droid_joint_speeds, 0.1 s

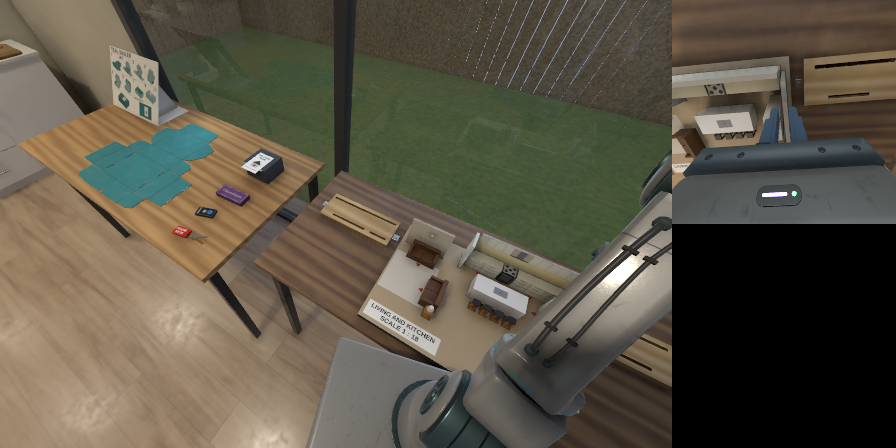R joints 27 36 -19 99 15 48 -37, 462 -343 175, 0 0 -100, -27 -96 0, 14. Torso joints 551. Base. Camera -4 172 777, 60 19 -78, 30 -95 0

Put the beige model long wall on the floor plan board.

[-0.13, -0.52, -0.09, 0.56, -0.13, -0.06, 0.04, 0.82, 0.000, 0.000, 0.000, 0.00]
